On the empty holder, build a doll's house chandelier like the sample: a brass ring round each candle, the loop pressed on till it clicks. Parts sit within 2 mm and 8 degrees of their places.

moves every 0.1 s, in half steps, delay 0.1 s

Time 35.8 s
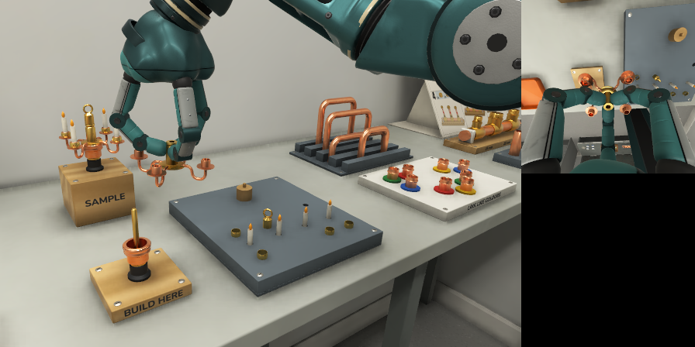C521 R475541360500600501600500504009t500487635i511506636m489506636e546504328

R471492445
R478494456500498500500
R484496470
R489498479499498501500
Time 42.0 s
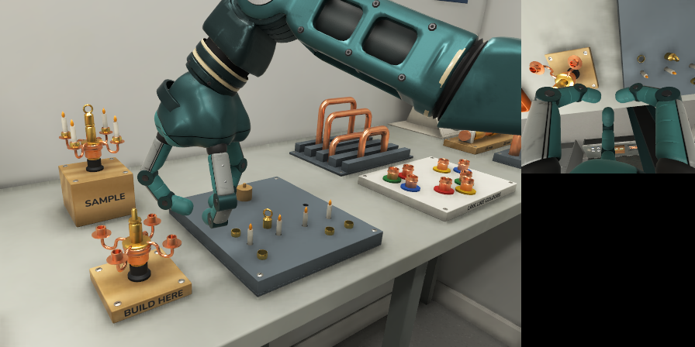C521 R492558355500600500600500494025t500480636i518510636m482510636e564511317

R559530518500510500500
R549522514501508499500
R536514511
R526508507
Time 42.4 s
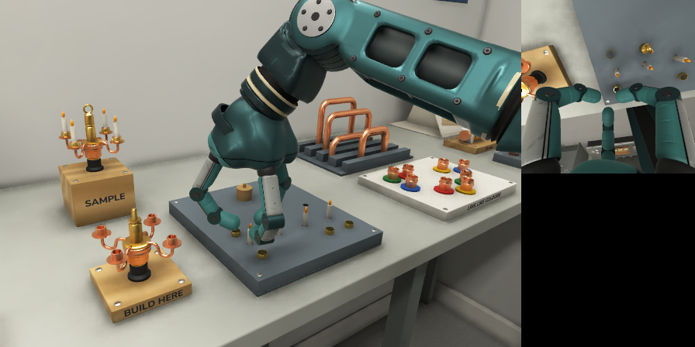C521 R503563359500600501599500488025t500480636i518510636m482510636e571513314

R514502505
hold
R501500501
hold
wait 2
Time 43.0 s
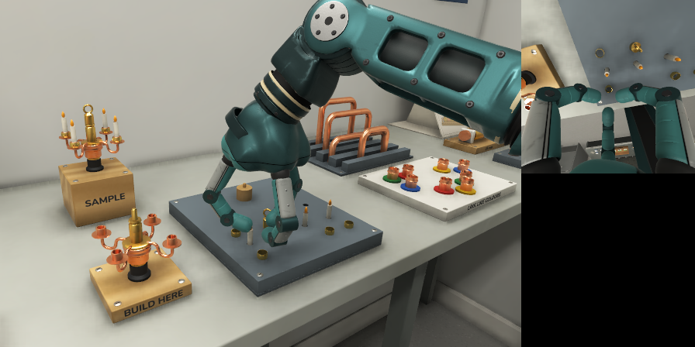C521 R505563359500600501599500488025t500480636i518510636m482510636e572513313

R500510500
R501520499
R501528499
R501530499
R500526500
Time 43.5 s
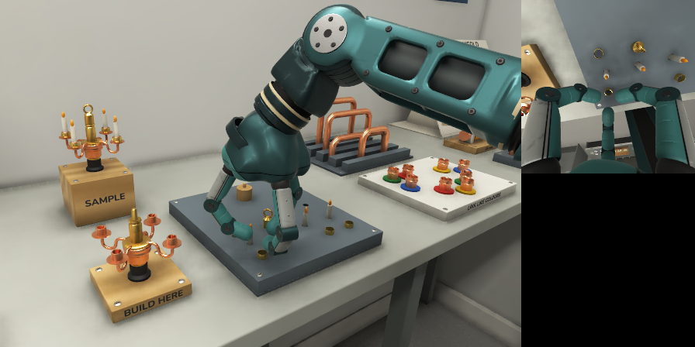C521 R505567359500600501599500488025t500480636i518510636m482510636e572513313

R500520500
R500512500
R500508500
hold
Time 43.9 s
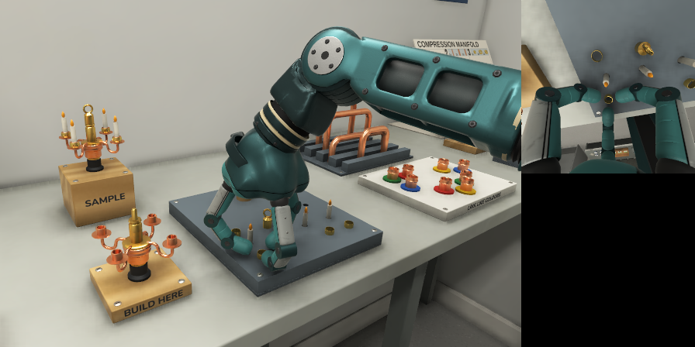C521 R505571359500600501599500488025t500480636i518510636m482510636e572513313

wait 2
Rt500505500i496498500m504498500
hold
Rt500505500i496498500m504498500
Rt500504500i496498500m504497500
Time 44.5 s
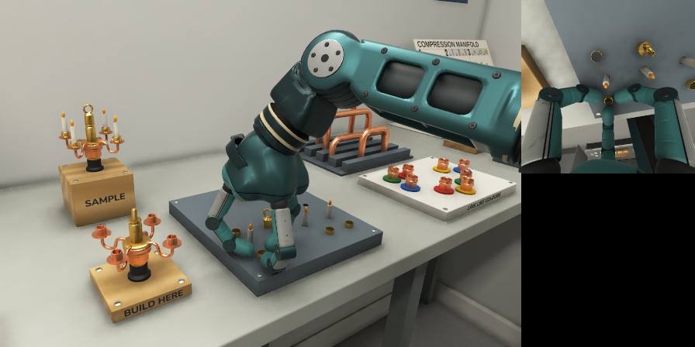C521 R505572359500600501599500488017t500484636i515509636m485509636e572513313

Rt500503500i496498500m504497500
Rt500504500i496498500m504497500
Rt500501500i499500500m502499500
Rt500501499i498499498m502499498
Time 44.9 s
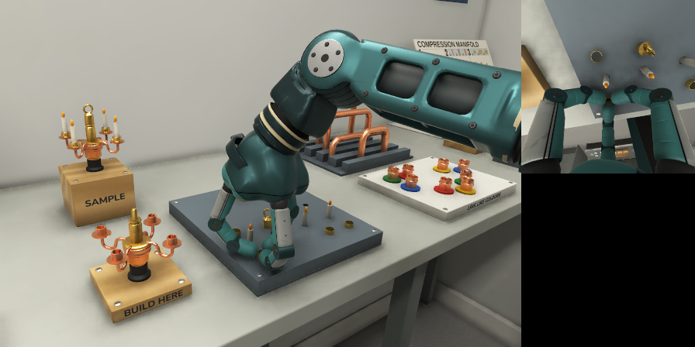C521 R505571359500600501599500488010t500487637i512507637m488507637e572513313

Rt500502497i496497496m504497496
Rt500502498
Rt500503499
Rt500503499i496497498m504498498
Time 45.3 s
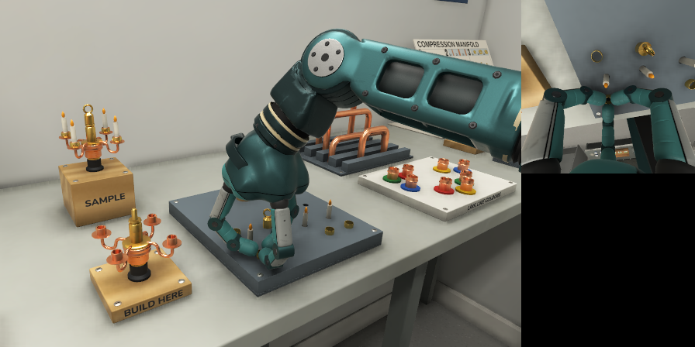C521 R505571359500600501599500488009t500487636i512507636m489506636e572513313

hold
hold
R500490500
R497480500
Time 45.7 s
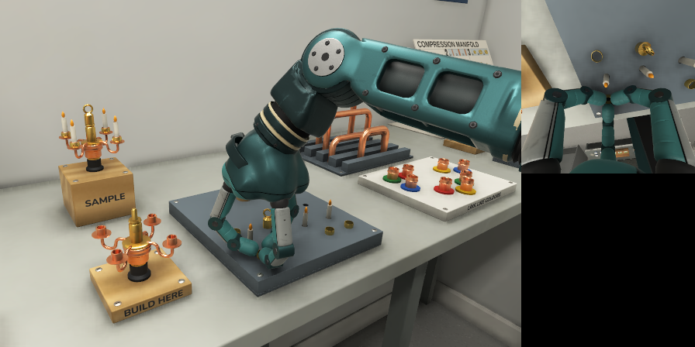C521 R505571359500600501599500488009t500488636i511507636m489506636e572513313

R484470497
R466462494
R444456491
R426450488499498499500
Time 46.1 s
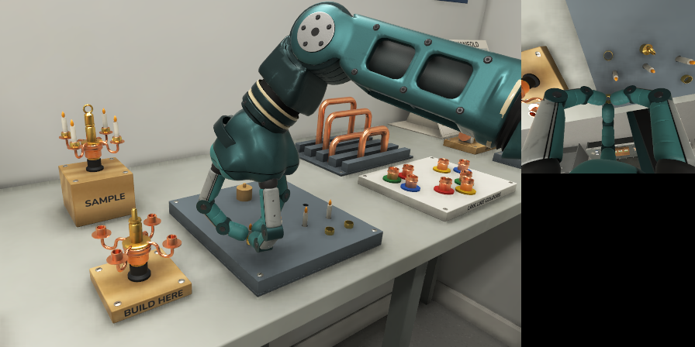C521 R497562357500600501599500488009t500488636i511506636m489506636e568512315

R413446484499496499500
R403448483499496501500
R400454481
R400460481500498500500
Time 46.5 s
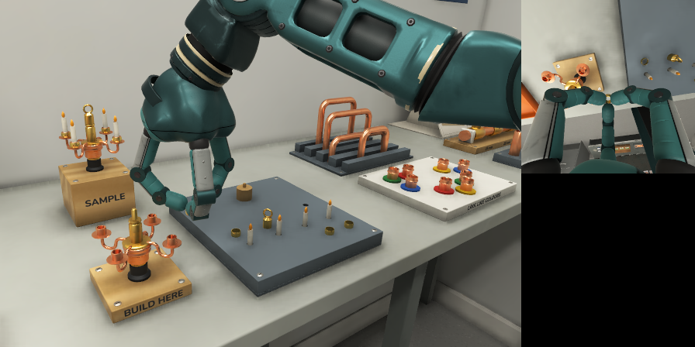C521 R476551354500600500600500491009t500488636i511506636m489506636e553508321

R408476483500496500500
R420494485
R441514491
R461528492501498501500
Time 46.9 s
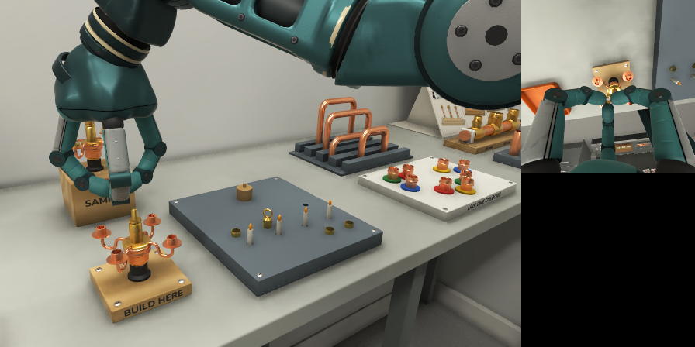C521 R461551351501600500600499492009t500488636i511506636m489506636e539502324

R481530497
R493522499
R500512500
R500504500499500501500
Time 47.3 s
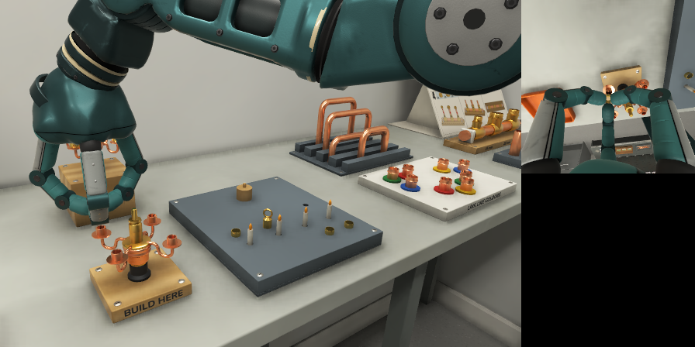C521 R459555350500600501600500493009t500488636i511506636m489506636e538501324

hold
R500500500
hold
hold
R501504501
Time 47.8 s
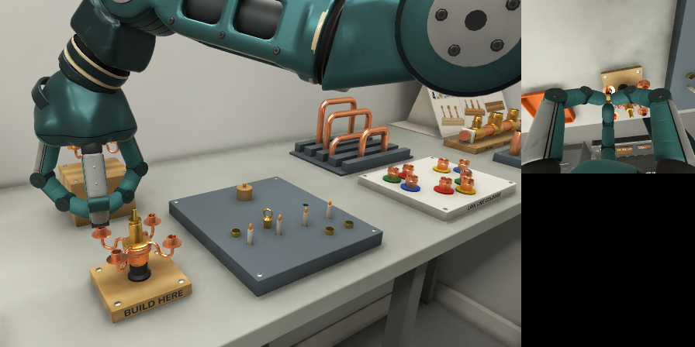C521 R459556350500600500600500493009t500488636i511506636m489506636e538501324

R501508501
R501510501
R500508500
R500508500
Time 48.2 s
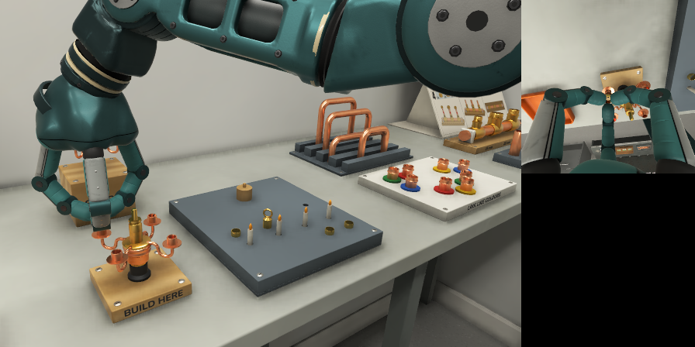C521 R459557351500600500600500493009t500488636i511506636m489506636e538501324

R500508500
R500508500
R500506500
R500506500
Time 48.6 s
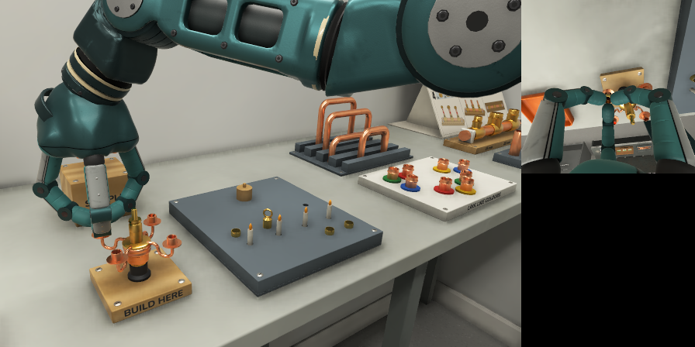C521 R459559351500600500600500493009t500488636i511506636m489506636e538501324

R500506500
R500506500
R500504500
R500502500
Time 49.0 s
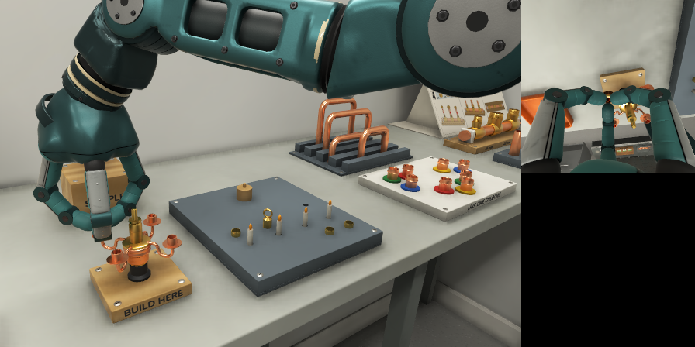C521 R459560351500600500600500493009t500488636i511506636m489506636e538501324

hold
hold
Rt500502499i498498499m502498499
Rt500500499i499500500m501500500
Rt500499500i501501500m499501500
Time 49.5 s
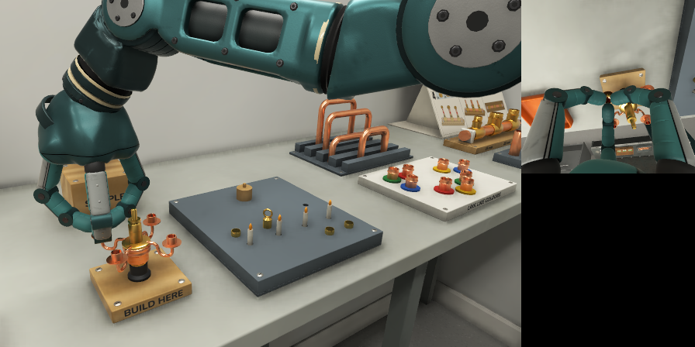C521 R459560351500600500600500493009t500488636i511506636m489506636e538501324

Rt500498500i502501500m498501500
Rt500497500i503502500m497502500
Rt500493500i506503500m494504500
hold
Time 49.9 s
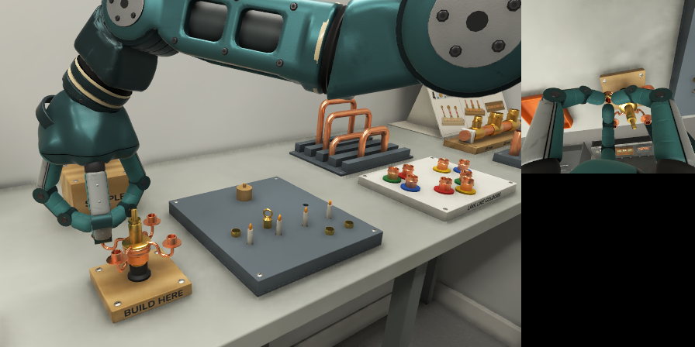C521 R459560351500600500600500493016t500484636i514508636m486508636e538501324

hold
hold
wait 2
R500498500
R500490500
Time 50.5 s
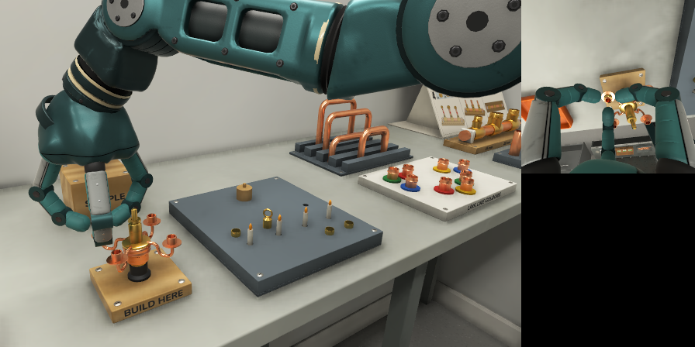C521 R459560351500600500600500493024t500480636i518510636m482510636e538501324

R501480501
R504466504500494500500
R512454508500480500500
R525458514500470500500
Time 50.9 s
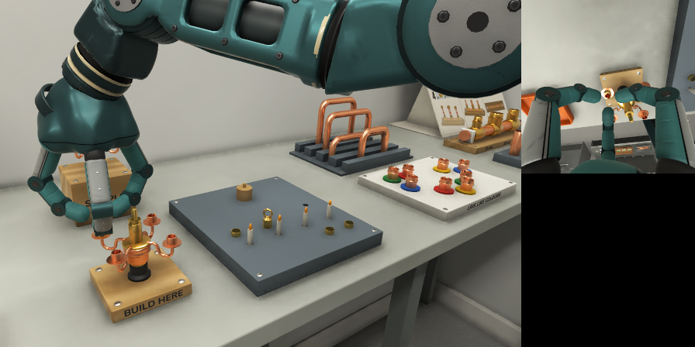C521 R460555351500600500600500496024t500480636i518510636m482510636e539502325

R541474523500466500500
R550494528500464500500
R554508532499462499500
R554518532499462499500
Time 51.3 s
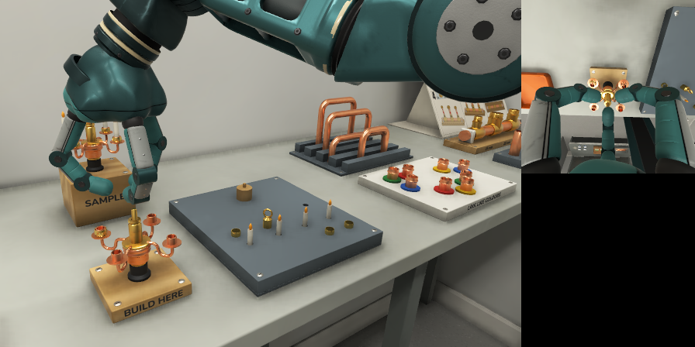C521 R470551357500600500597500525024t500480636i518510636m482510636e544503328

R554526532500460500500
R553530531500460500500
R551530529501462499500
R553528531501462499500
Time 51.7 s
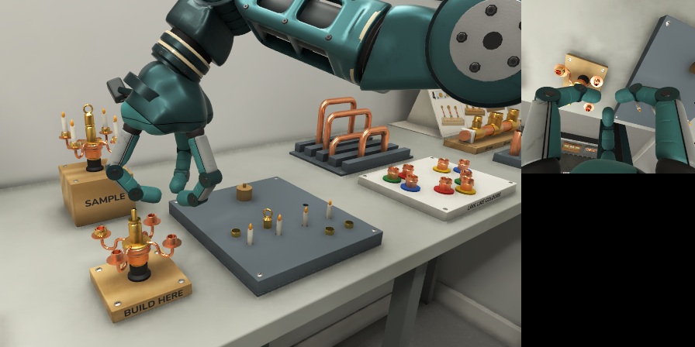C521 R481557363499600500586500552024t500480636i518510636m482510636e548504331

R553528531500460500500
R550526531500462500500
R546522527499466499500
R538514523500476497500
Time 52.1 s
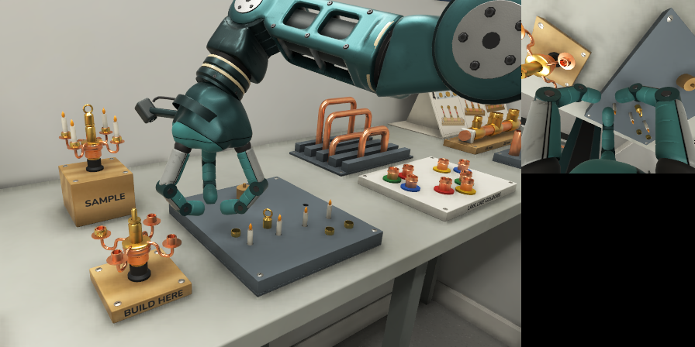C521 R492562369499600500568501573024t500480636i518510636m482510636e551504335

R528506517501488499500
R516504509
hold
R501500501
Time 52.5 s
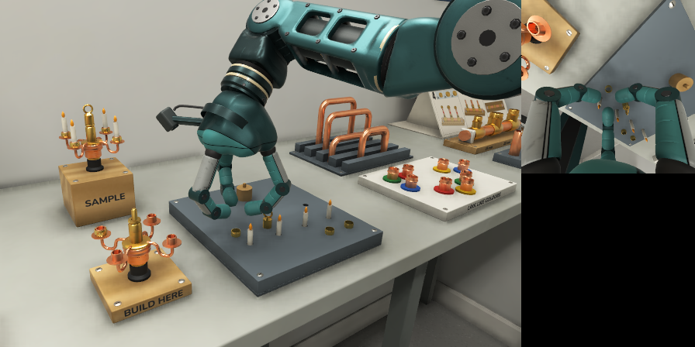C521 R496563372500600500564500577024t500480636i518510636m482510636e552504336

hold
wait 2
R499510499
R499520499
R500528497
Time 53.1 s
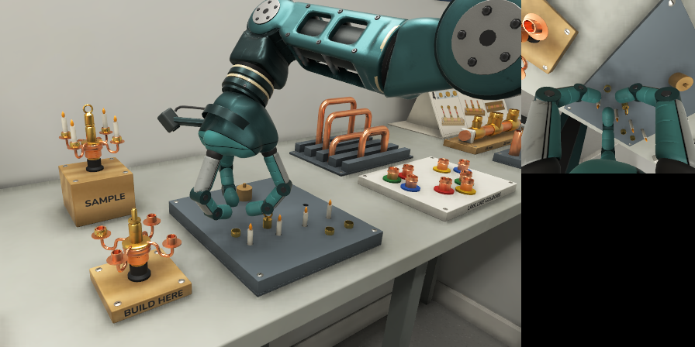C521 R496565372500600500565500576024t500480636i518510636m482510636e552504336

R499528499
R499526499
R500518500
R501512499
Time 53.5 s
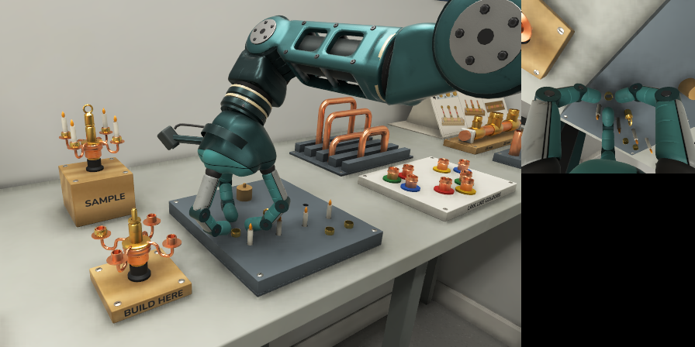C521 R496570372500600500565500576024t500480636i518510636m482510636e551504337

R500508500
hold
hold
hold
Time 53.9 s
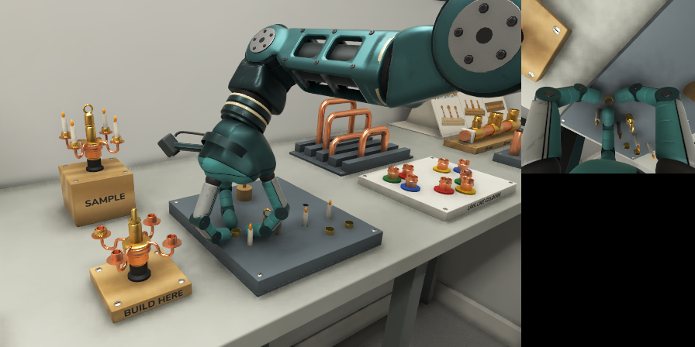C521 R496571372500600500565500576024t500480636i518510636m482510636e551504337

Rt500505500i496498500m504498500
hold
Rt500505500i496498500m504497500
Rt500504500i496498500m504497500
Rt500503500i496498500m504497500
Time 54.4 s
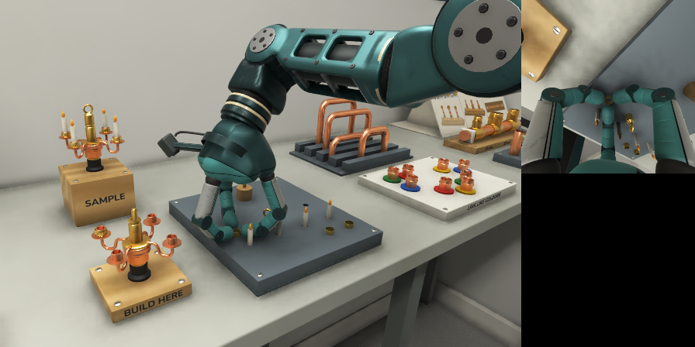C521 R496571372500600500565500576013t500486636i513508636m487508637e551504337

Rt500504500i496498500m504497500
Rt500501500i499500500m501500500
Rt500501499i497498498m503498498
Rt500502498i495497496m505497496
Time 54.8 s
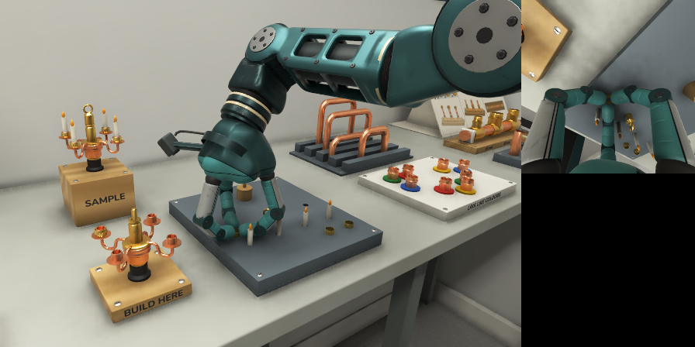C521 R496571372500600500565500576009t500487636i511507636m489506637e551504337

hold
Ri496498497m504498497
hold
hold
R500492500
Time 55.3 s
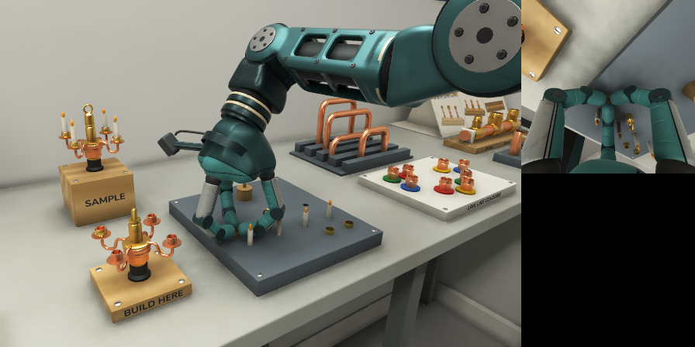C521 R496571372500600500565500576009t500487636i511507636m489506636e551504337

R501480499
R497464495500498500500
R491454489500494500500
R476446473500492500500
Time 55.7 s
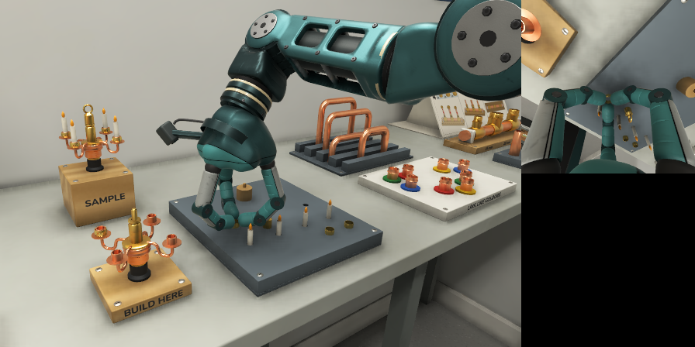C521 R495563370500600501562500578009t500487636i511507636m489506636e552504336

R463442457500488500500
R448446441500486500500
R439454430499484499500
R434464423499484499500
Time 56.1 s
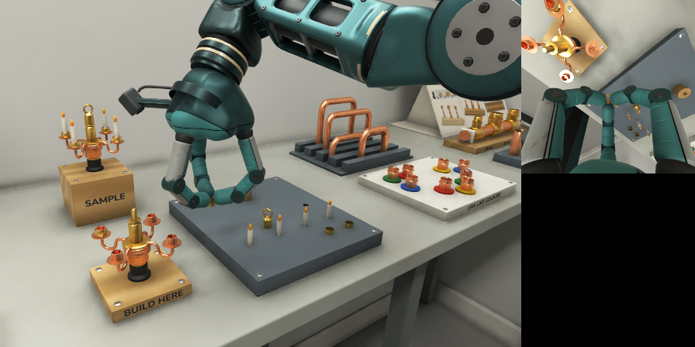C521 R483552357500600500554500584009t500487636i511507636m489506636e546503333

R433476422500484500500
R438488429499484501500
R448502438499486501500
R460512451499490501500
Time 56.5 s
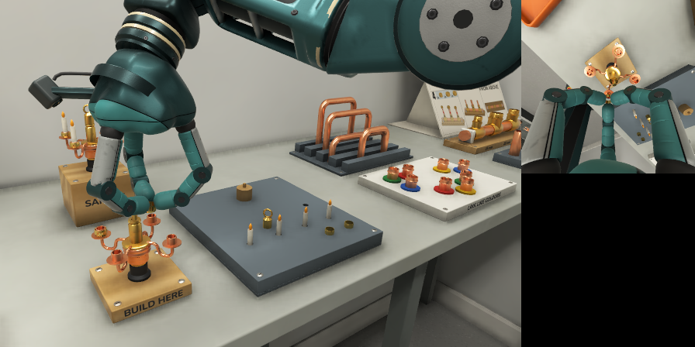C521 R471551342500600500545500590009t500487636i511507636m489506636e538500329

R472522465500494500500
R482522481500496500500
R491520492
R497512497
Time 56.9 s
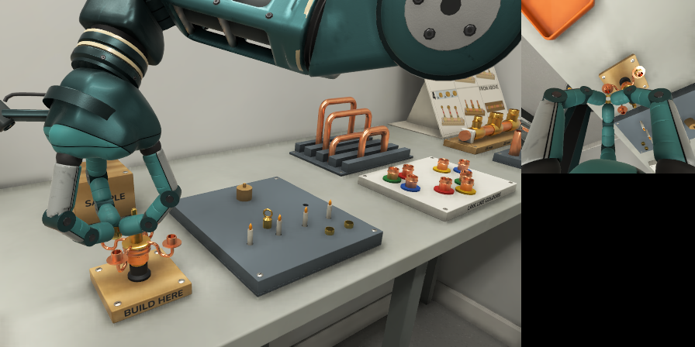C521 R468555339500600501542499591009t500487636i511507636m489506636e535499327

hold
hold
hold
R503504500
R504510501
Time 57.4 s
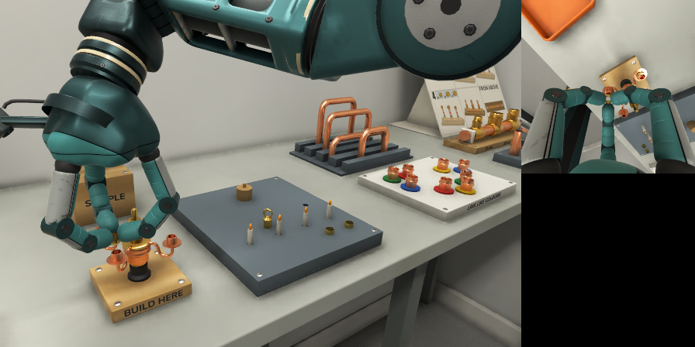C521 R468556338500600500542500591009t500487636i511507636m489506636e536499327

R504512501
R501508501
R500508500
R499508501
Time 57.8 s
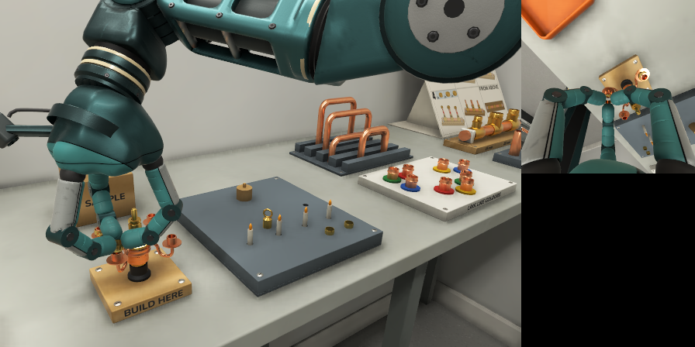C521 R468558339500600500542500591009t500487636i511507636m489506636e536500327

R500506500
R500506500
R500508500t500502498i497497498m503498498
R500506500i497497498m503498498
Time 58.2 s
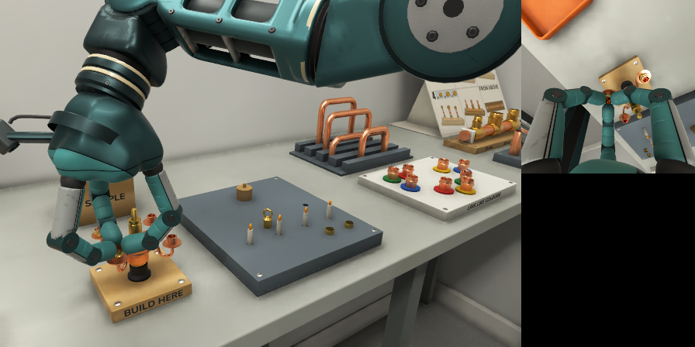C521 R468559339500600500542500591009t500487636i511507636m489506636e536500327

R500504500i497497498
R500504500i497497497m503498498
Ri497497497
Ri497497497
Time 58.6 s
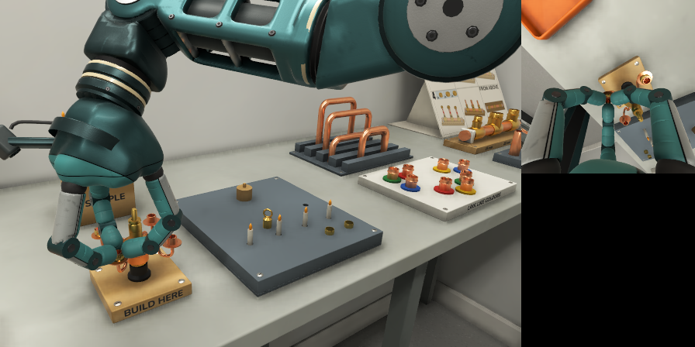C521 R468560339500600500542500591009t500487636i511507636m489506636e536500327

Ri497497498
Ri497497498
Ri497497498
Ri497497497
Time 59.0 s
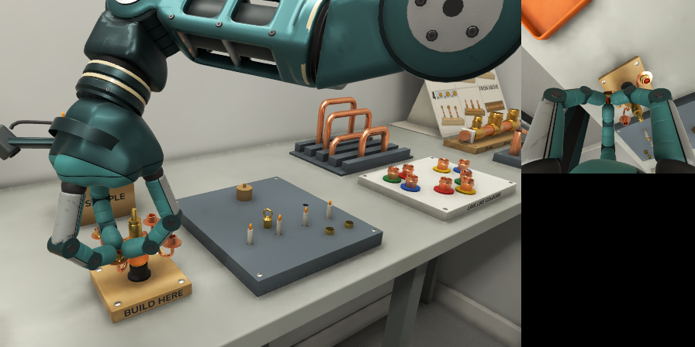C521 R468560339500600500542500591009t500487636i511507636m489506636e536500327

Ri498497498m502498499
Rt500501500i499499500m501499500
Rt500499500i501500500m499500500
Rt500498500i501501500m499501500
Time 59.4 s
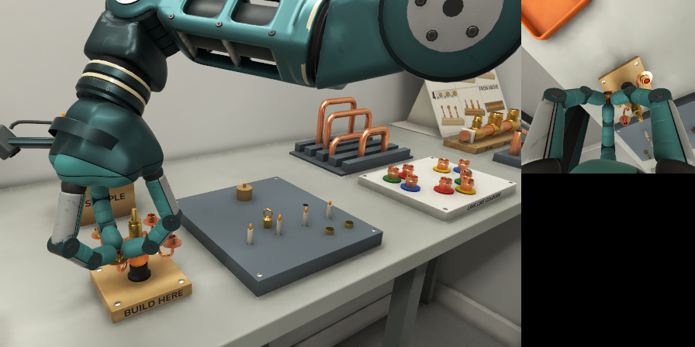C521 R468560339500600500542500591009t500487636i511507636m489506636e536500327

Rt500497500i502501500m498501500
Rt500493500i506503500m494504500
hold
Rm495503500
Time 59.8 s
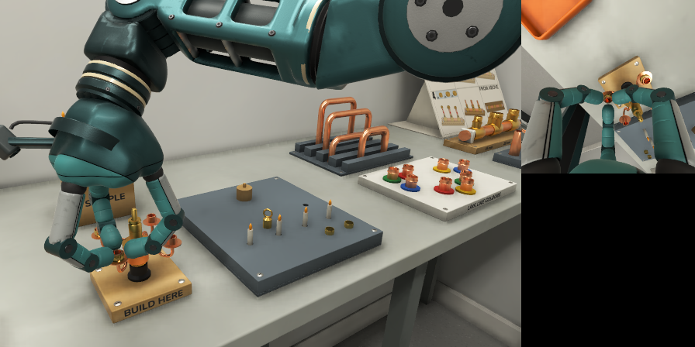C521 R468560339500600500542500591022t500480636i516509636m484509636e536500327

Ri502501500
Rt500499501
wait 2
R500496500
R500486500
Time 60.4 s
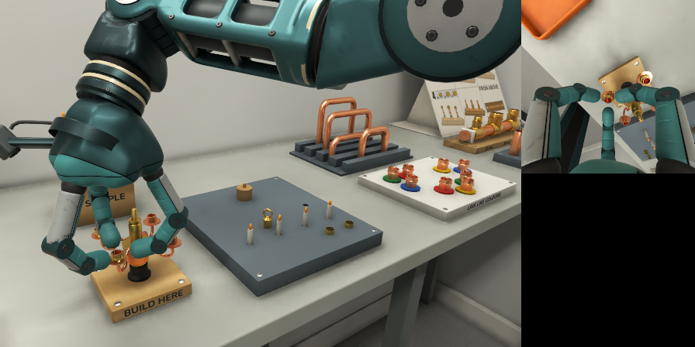C521 R468560339500600500542500591025t500479637i518510636m482510636e536500327

R501474501500502500500
R512462508500508500500
R525456514500518500500
R543464524500528500500
